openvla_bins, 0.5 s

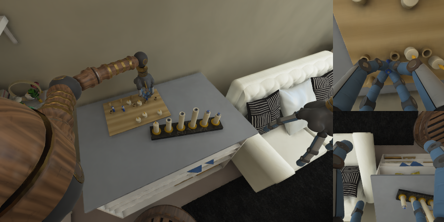R 520 103 599, 1 63 78, -93 -28 25, 195, tips 0 -110 179, 109 0 179, 0 109 179, -109 0 179. L -144 -112 1066, 1 64 77, -49 67 -55, 8, tips 0 15 178, 15 0 178, 0 -13 178, -13 0 178. Base. Head 22 50. Camera 806, 0 -64 -77

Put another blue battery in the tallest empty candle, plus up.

128 128 128 128 128 128 255 128 128 128 128 128 128 128 128 128 128 128 128 137 112 99 128 128 128 0 128 128 128 128 128 128 128 128 128 128 128 128 128 128 128 128 128
